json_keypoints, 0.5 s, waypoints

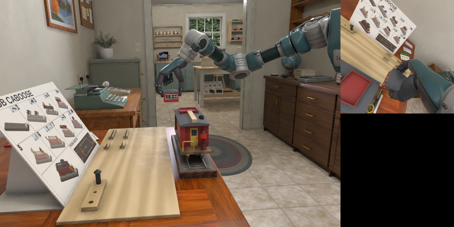R 644 -296 204, 0 0 -100, 97 -24 0, 51, tips 15 14 124, 24 79 125, 7 79 125, -10 43 56, -22 42 51. Base. Camera 936 652 358, -28 -93 -23, -95 30 -3
{"arm": {"points": [644.1, -296.3, 324.2, 609.8, -287.6, 204.2, 678.6, -304.4, 204.2], "thumb": [15.2, 13.5, 124.3], "index": [23.6, 79.4, 125.4], "middle": [6.5, 79.3, 125.4], "ring": [-10.0, 43.4, 55.7], "little": [-21.9, 42.0, 50.8]}, "base": [0.0, 0.0, 0.000]}

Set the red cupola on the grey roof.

{"arm": {"points": [618.0, -204.2, 325.3, 590.1, -197.0, 205.4, 644.5, -210.6, 205.1], "thumb": [16.0, 31.9, 121.4], "index": [22.8, 70.4, 124.5], "middle": [6.3, 69.3, 123.4], "ring": [-10.1, 43.7, 55.6], "little": [-20.7, 40.2, 52.3]}, "base": [0.2, 0.3, 0.000]}
